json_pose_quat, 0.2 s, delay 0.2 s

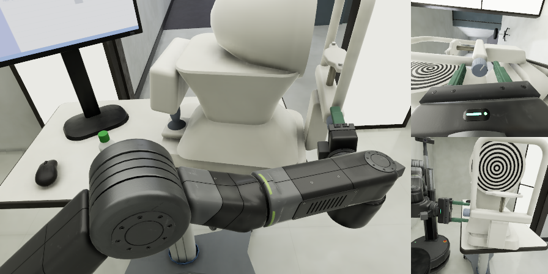R 772 450 215, 20 98 0, 16 -3 -99, 64. Camera 498 -89 627, -4 78 -63, 100 1 -6
{"arm": {"position": [0.772, 0.450, 0.215], "rotation": [0.695, -0.707, 0.012, -0.128], "gripper": 0.064}}

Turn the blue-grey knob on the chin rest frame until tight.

{"arm": {"position": [0.768, 0.424, 0.215], "rotation": [0.696, -0.707, 0.016, -0.124]}}
